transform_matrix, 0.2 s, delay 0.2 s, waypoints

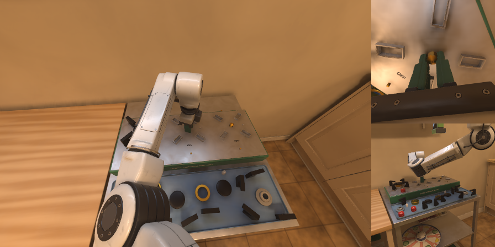R 823 247 869, 0 0 -100, 98 -17 0, 17. Base. Head 10 54. Camera 514 208 1328, 58 10 -81, 17 -98 0
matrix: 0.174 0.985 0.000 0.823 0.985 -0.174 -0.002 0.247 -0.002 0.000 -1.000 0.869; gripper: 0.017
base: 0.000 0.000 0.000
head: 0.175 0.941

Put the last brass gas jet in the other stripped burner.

matrix: 0.621 0.783 -0.001 0.821 0.783 -0.621 -0.002 0.249 -0.002 0.000 -1.000 0.867; gripper: 0.000
